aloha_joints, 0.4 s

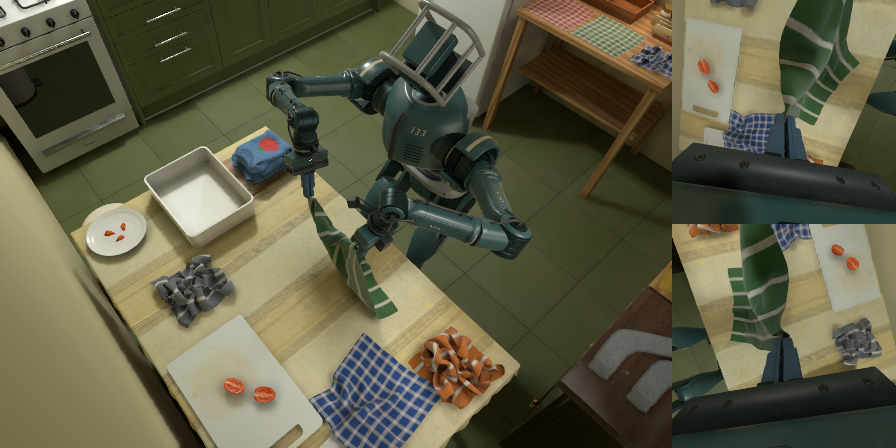R joints 101 21 -71 92 94 -89 -15, 478 8 1111, 23 34 -91, 97 -6 22, 2. L joints 115 55 -90 98 106 -92 -42, 482 246 1105, 22 -18 -96, -98 -6 -21, 3. Torso joints 348. Base. Camera 952 732 2180, -36 -45 -82, -79 61 1
[2.009, 0.965, -1.568, 1.707, 1.853, -1.604, -0.742, 0.02, 1.760, 0.373, -1.245, 1.608, 1.646, -1.552, -0.266, 0.02, 0.348, 0.000, 0.000, 0.000]

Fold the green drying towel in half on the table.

[1.984, 0.773, -1.561, 1.573, 1.798, -1.550, -0.694, 0.03, 1.755, 0.482, -1.243, 1.533, 1.636, -1.558, -0.444, 0.03, 0.348, 0.000, 0.000, 0.000]
